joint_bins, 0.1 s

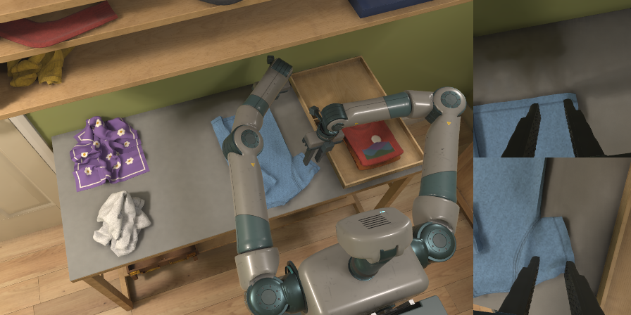R joints 103 36 -97 119 -80 78 -101, 512 -106 867, 0 13 -99, 4 -99 -13, 37. L joints 102 -6 -112 43 100 -78 49, 812 -18 860, 24 12 -96, 4 -99 -12, 35. Torso joints 553. Base. Camera -106 368 2191, 47 -14 -87, -30 -95 -1

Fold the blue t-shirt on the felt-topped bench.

128 128 127 128 128 131 127 74 127 127 130 126 128 129 127 70 128 128 128 128
